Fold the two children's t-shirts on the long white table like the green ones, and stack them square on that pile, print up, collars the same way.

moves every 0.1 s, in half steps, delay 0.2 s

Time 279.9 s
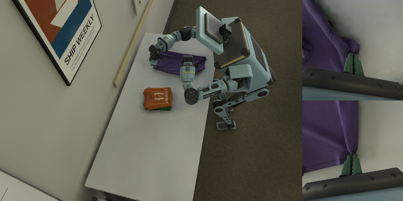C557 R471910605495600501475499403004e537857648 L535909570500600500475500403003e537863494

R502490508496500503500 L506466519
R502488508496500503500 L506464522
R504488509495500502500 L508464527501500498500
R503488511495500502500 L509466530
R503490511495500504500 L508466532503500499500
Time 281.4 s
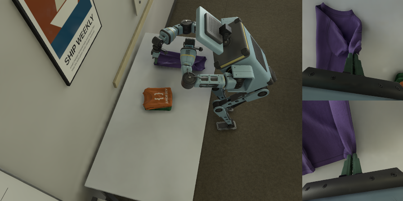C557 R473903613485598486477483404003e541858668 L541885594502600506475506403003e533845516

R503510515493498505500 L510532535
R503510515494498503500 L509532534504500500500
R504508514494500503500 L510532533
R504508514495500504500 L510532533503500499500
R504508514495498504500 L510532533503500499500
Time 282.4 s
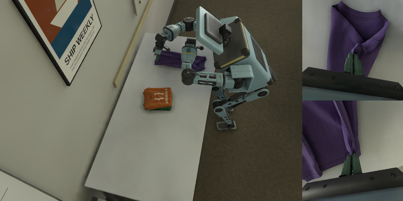C557 R475907621477594474480469407003e548864683 L546901613503599511475511404003e534855531

R500502504496500503500 L502510508e502498505
L500504504
hold
hold
hold
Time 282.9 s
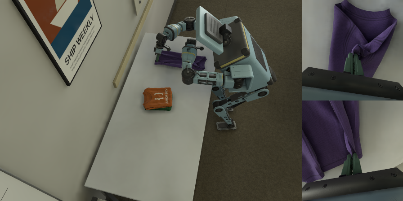C557 R475908622475592471482466408003e549865685 L547904615503599512475512404003e534856533

R500500500503500499505 L500498500500500500510
R500498500505500498510 L500496500500500500516
R501496498508500498500 L501494498497500501500
R499494497511502497507 L499494497497498501513
R500490496514502496500 L498492495497498501500
R501490494514502496505 L497492489495500502510
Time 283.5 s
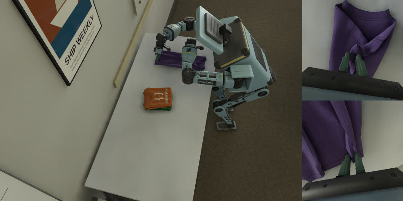C557 R475907622477594475481471406020e548863682 L547903615503599510475511404026e534855533

R498494495516504495500 L498494487
R497500496519504494500 L499502488497500501500
R499506497518502496500 L499512490
R500510500515502497500 L500518496500500500496
R502510508511502497497 L503516506503500499500
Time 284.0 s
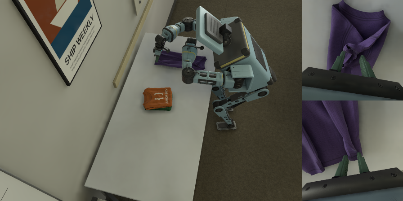C557 R475906621480597489478484404025e544860676 L547902613502600508475508404042e534854532

R504506514508502498500 L505508516505500498494
R506502522505502498500 L507504524508500498500
R507502524505502498500 L507502529508500498495
R506500526505500498500 L507500529508500498496
R506500523504500497500 L508500527507500499500
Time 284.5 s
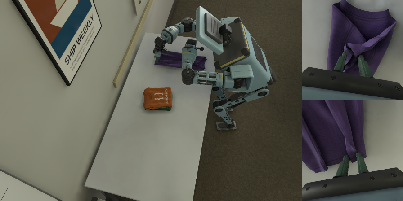C557 R476908624482598499476495403022e543859674 L547905615503599511475511404033e534857533

R506500522503500499500 L508500527505500498497
R507500520503500499500 L508500527505500498490
R506500519503502499500 L507498524508500498495
R504498518503502499500 L506498522508500498503
R502492513503500499500 L504494518
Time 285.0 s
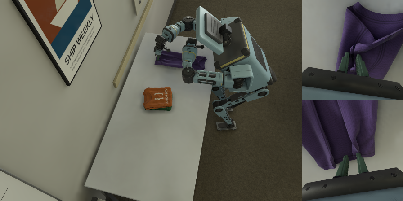C557 R478908630483599503476498403022e545858678 L549905623504598517475517405019e536858537

R501486510501500498500 L501490514503500499500
R502480508 L498484512
R503476506499500497503 L495480509
R503476506 L493480505e500482504
R501478510499500497500 L490482501500500500503
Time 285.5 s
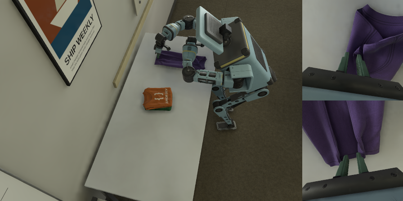C557 R478905633484599504475500403022e546857680 L550903627506598521476522405022e536859540

R502480513500500496500 L488484501499500502500
R504482514 L486484497498500504503
R504484514499500497500 L485486494496500503500
R504484514497500496503 L483486493
R502486513 L485488494497500501500
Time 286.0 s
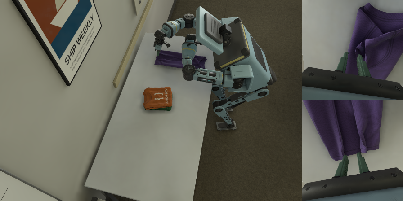C557 R479899636487599504475500403025e546854681 L547898628505598520475521405026e536855541

R502488513499500497500 L483490493
R503490511 L488492493499500502500
R504494509501500498500 L488494493499500502500
R503496506 L491496495
R502496505 L493496496499500502500
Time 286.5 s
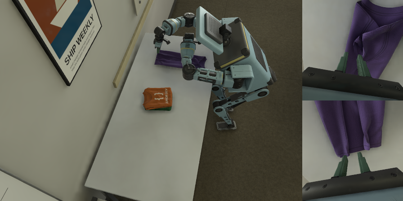C557 R480895640489599503475500403028e547852683 L543894625503598518475519405026e536852539

hold
hold
hold
R497500496 L499500497
R497500489498498499500 L498500492500498500500 B500499497
R493500480 L494500485 B500498494
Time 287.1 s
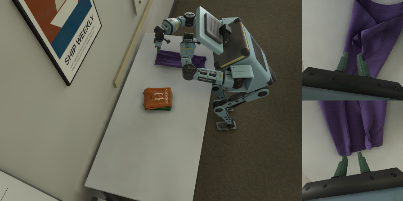C557 R480895641490599503475500403028e547852683 L542894625503598518475518405026e536852539

R490502472500496500500 L493502480500496500500 B500496490
R489502462500494500500 L490502472500494500500 B499495487
R486500454500494500500 L489500467500494500500 B499494485
R483498448500494500500 L487498461500494500500 B499493483
R480500439500492500500 L486500458498492499500e491496461 B499492480
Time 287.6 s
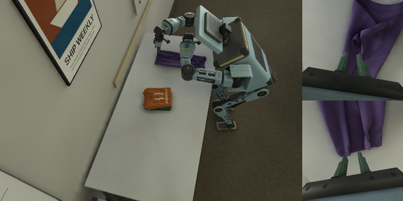C557 R480895640490600502475500403028e548852682 L541894624502598518475518405026e534852539

R480500437500492500500 L484502457498492499500e492496457 B499492479
R481498435502490501500 L484500455500492500500 B499492478
R480498432502490501500 L484500450500490500500 B499491478
R480500432500492500500 L484500450500490500500 B499491478
R480500437500492500500 L484500455500492500500 B499492478
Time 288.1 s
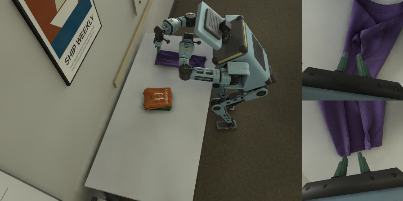C557 R480895640490599503475501403028e550850678 L542894624503598518475518405026e528853540

R480500439500492500500 L485500456500492500500 B499492479
R481500442499492502500 L486500458500492500500 B500493481
R485502448499494502500 L488500464500494500500 B500494483
R485502456500494500500 L489500469498494499500 B499494485
R490500465500494500500 L493500476 B499495488
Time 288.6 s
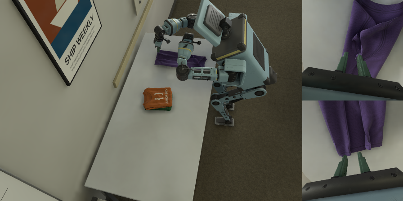C557 R480895641490599502475500403028e554849673 L541894625502598518475518405026e524854541

R493498476 L493500483500496500500 B500497491
R494500485 L495500488 B500498494
R497502489
hold
hold
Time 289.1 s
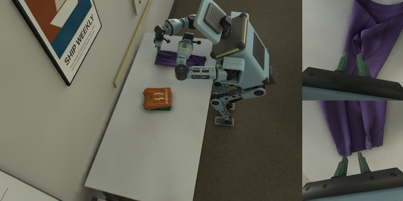C557 R480895641490599502474500403028e556849671 L542894625503598518475518405026e523854542

R499500502
hold
L500500500
hold
hold
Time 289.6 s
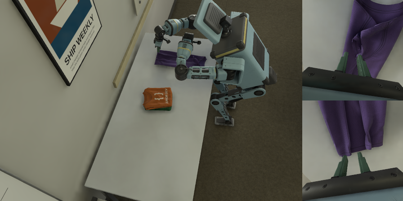C557 R480895641490599502474500403028e556849670 L542894625503598518475518405026e523854542

R501500503500502500500 L496500498500502500500
R501500503498506499500 L492498493499506502500
R502500505496510500500 L487498491499508502500
R502500505496512500500 L483498486499510502500
R502498508496516500500 L479496484499514502500
R504498509496520500500 L474496481498516504500
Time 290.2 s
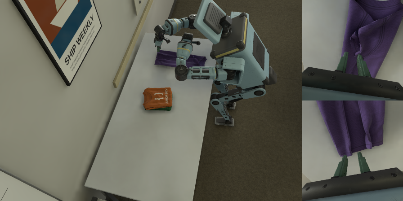C557 R481895642490600501469498405028e556849671 L540894623503599517471517406026e523854540

R502498513494524499500 L468496480498520504500
R502500513492526498500 L464496478498522504503
R504500514492528498500 L462496477498522504500
R505500512494528499500 L461496479499524506500
R502498513492530498500 L459496480499526506500
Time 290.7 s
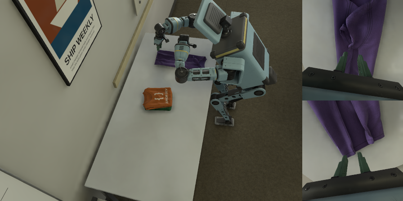C557 R481894645491600497447493415028e557850676 L530892617503599515452514413029e522854534

R501498510491530500500 L457496483497526505500
R501500510491530500500 L457496486497524505500
R502500508492528498500 L458498489497524505500
R503500506492528498500 L459500492498526504500
R502500505493530496500 L457500495498528504500
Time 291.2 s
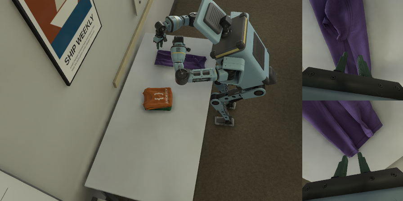C557 R482894648491599493428488432028e557851679 L520892612502599513434511426029e523854530

R501500507493530496500 L456500497498530504500
R502500505491528495503 L454500496498530504503e500490504
R502502505491528495500 L454500496495530504500
R502502505492530493500 L454500498495530504500
R502502505492530493500 L455502499498530504500
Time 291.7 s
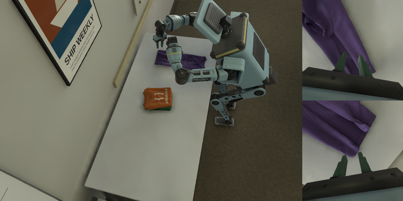C557 R483894649492599488412487455031e558851682 L508892610502599510416507446032e523853531

R500502504493530496500 L453502499498530504500
R500502504493528496500 L453502502498530504500
R500502504492528493500 L454504505498530504500
R499502502492530493500 L454504505496530503500
R499502497493530496500 L455504507495530504500
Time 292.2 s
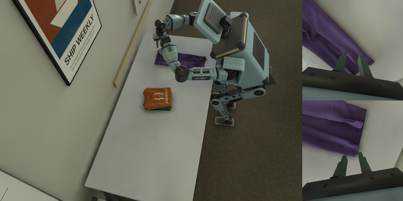C557 R483895651493598483402490482031e558852683 L496892610502600507404504472032e522852535

R498504499493526496500 L456504510497530505500
R500506500494522494500 L458508514500530504500
R500508496496520495500 L460512519501530503500
R498508495496520495500 L462514520499528502500
R499508497496518495500 L466514520499524502500
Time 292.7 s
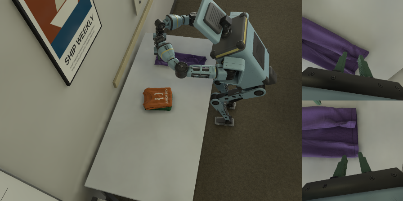C557 R483896650493598479400495507031e559854684 L484894612501600505400501500032e523851544

R499508497497514496500 L472512521499522502500
R500506496497512496500 L476512519499518502500
R498504495497510496500 L480510516501514503500
R499504497498508499500 L484508512501510503500
R498504499500506500500 L491504509499508502500
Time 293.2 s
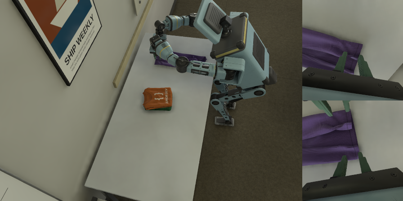C557 R482898649494597477403500523031e558855683 L476898618501600504402501522032e526851558

L495502504
hold
hold
hold
R501506498498500499500 L504506500
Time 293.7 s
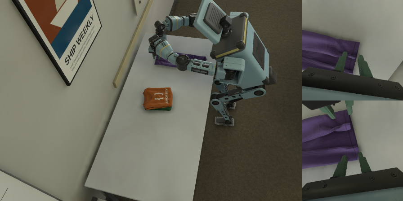C557 R482899649494597477403500525031e558855683 L474899619501600503403500525032e526851561

R501514498498500499504 L507514499500500500504
R502522496 L505522498
R501526498 L505526498
R501528498 L505528498e497510489
R500526500 L503526499
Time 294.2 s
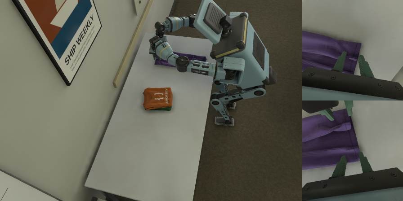C557 R482902648494597476403500525035e559857683 L475902619501600503403500525036e526853560

R500524500 L500522500
R500520500 L499518502
L499512502
R500502500 L500504500
hold
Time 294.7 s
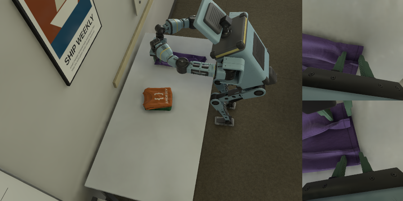C557 R482908648494597476403500525035e559861683 L476908619501600503403500525036e526856559

hold
R500502500 L500502500
R500504500 L500504500
R501506498 L500506500
R499506497 L500506500
R499506497 L500506500
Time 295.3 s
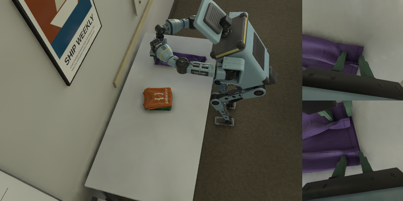C557 R482909648494597476403500525035e559861683 L476909619501600503403500525036e526856558

R499506497 L500508500
L500508500
R500504500 L500508500
R500506500 L500508500
hold
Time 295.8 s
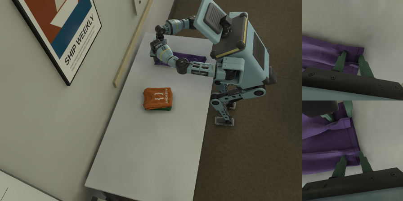C557 R482910648494597476403500525035e559861683 L476910619501600503403500525036e526857558

hold
R498508499
R501508498500500500494 L500508500501500498493
L503508499
R503508499500500500494 L503508499500500500495
R504508500 L505508498
R504508500499500497495 L505508498500500500495
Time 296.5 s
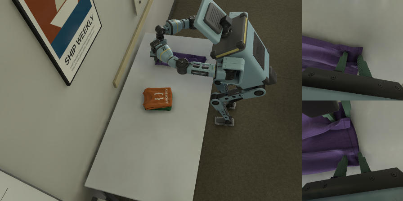C557 R483910648493597476403500525024e559862683 L476910619501600504403500525025e526857558

R505508498 L504508497
R505508498500500500494 L504510497500500500494
R505508498 L505508498
R505508498501500498496 L505508498498500499495
R505508498 L504510497
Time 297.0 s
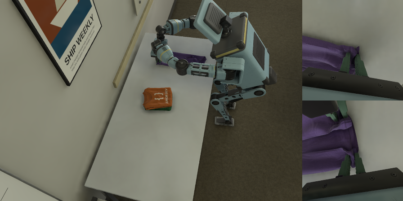C557 R484910647493597476403499525014e560862685 L478910618500600504403499526015e525857556

R505508498501500498496 L504508497501500498496
R504510500 L506508497
R504508500 L506510497
R507508499498500499500
L504508497
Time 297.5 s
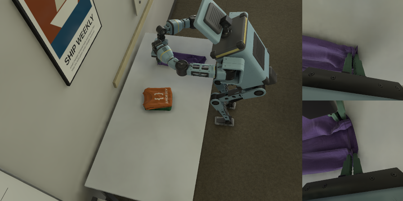C557 R485910647494597477403500525005e560862686 L479910618500600504403499526007e525858554

hold
hold
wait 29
R502504501501500498500 L501502498498498499500
R502498501 L501496498
R500486500501500498500 L500484500498500499500
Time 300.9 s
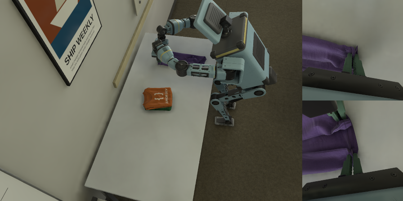C557 R486909647494597476403500525005e560863687 L479910618501600504403500525006e524858554

R500474500 L500470500498500499500
R500462500 L500460500
R500456500502500501500 L497454501499500502500
R498454499 L496452500501500503500
R496454500501500503500 L496454500
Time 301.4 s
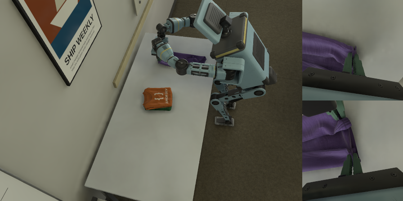C557 R486903647494597477403500525005e560860687 L479903618501600503403500525006e525855554

R496452500501500503500 L496454500501500503500
R497452501501500503500 L497454501
R497452501501500503500 L497452501501500503500
R497454501501500503500 L497454501500500504500
R497454501503500504500 L498454499500500504500
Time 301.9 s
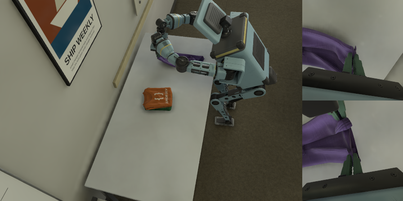C557 R485890647492597478403498525005e559853686 L478890618499600504403498525006e525848555

R500454500502500505500 L498454499502500505500e503468495
R498452499502500505500 L497452501502500505500
R497454501502500505500 L497454501502500505500
R498458499502500505500 L499460502
R500466500 L500466500501500503500
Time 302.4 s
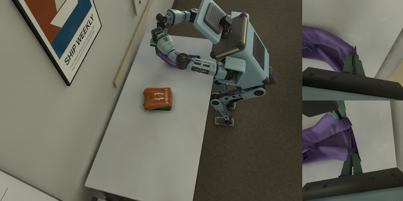C557 R484876647487597479403493525005e560845685 L477876618494600505403493525006e526839556

R500474500501500503500 L500474500501500503500
R500484500 L498482499501500503500
R500492500
hold
hold
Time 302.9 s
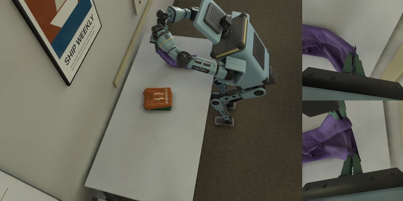C557 R484870647485597480404490525005e560841685 L477870618492600505404491525006e527836556

L500500500
hold
R503498499 L503498499
R505496498499500502500 L508498498501500503500
R514494496 L515496494
R519494494 L520494493
R524492493501500503500 L525492491501500503500
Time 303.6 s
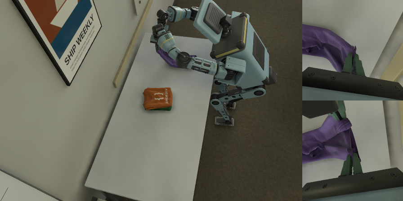C557 R486869646484597479404490525005e561841687 L479869618490599506404489525006e526837554

R533490490 L533492489
R540492490500500504500 L539492487501500503500
R545494488500500504500 L546492486501500503500
R548496487501500503500 L550496484503500504500e494496456
R549500485501500503500 L550502484503500504500e497498460
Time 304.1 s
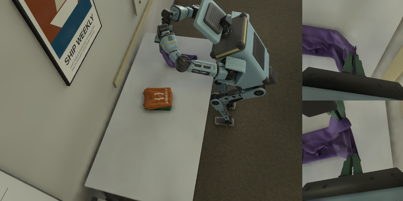C557 R495867644481596480404486525005e564843695 L488867615488599506404486525006e524837545

R552504485501500503500 L550504484501500503500
R551504486501500503500 L552506485501502503500
R549506485501498503500 L552508485501500503500
R547512485501498503500 L549512485501500503500
R545518488501500503500 L546518486501500503500
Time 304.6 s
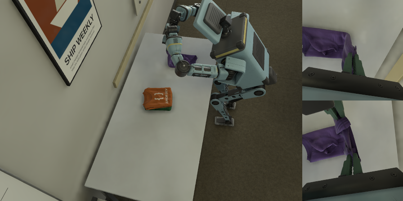C557 R509868640477596481405482525005e568845703 L502868611484598508405482525006e524838535

R545524488501500503500 L543526487501500503500
R542530489501500503500 L542530489501500503500
R541532488501500503500 L541532488501500503490
R540534490501500503500 L541534488499500502500
R538534489501500503500 L539536487499500502500
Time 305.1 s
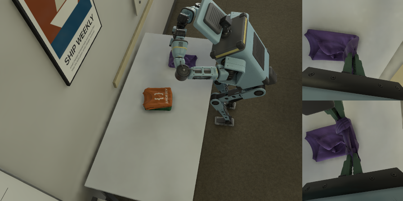C557 R520874638474595482405479525005e571849707 L513874608480598509405479524006e523841530

R537536490501500503500 L536536488501500503500e500510487
R537538490501500503500 L535538490501500503500
R535538490501500503500 L535538490501500503500
R534540491501500503500 L535538490501500503500
R534540491501500503500 L533538489501500503500
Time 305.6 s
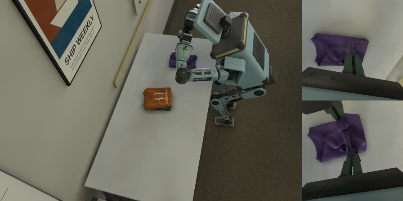C557 R531885634471594482406476525005e574855712 L525885605478597509406476524005e523847526

R534540491 L533540490
R530536491501500503500 L532538492501500503500
R527534492 L529534493
R524528493 L524528493
R521522495502500501500 L520522493499500502500
